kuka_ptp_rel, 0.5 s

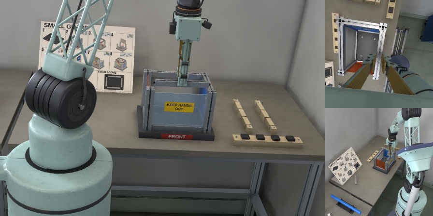R joints 43 19 126 -2 34 49, 444 -391 240, 0 -3 -100, -100 1 0, 19. Torso joints 161. Base. Camera -1125 -116 888, 89 -12 -44, -9 -99 9

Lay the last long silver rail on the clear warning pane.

PTP_REL {A1 0.09, A2 0.42, A3 0.15, A4 -0.04, A5 -0.56, A6 -0.04}
GRIP(0.1)
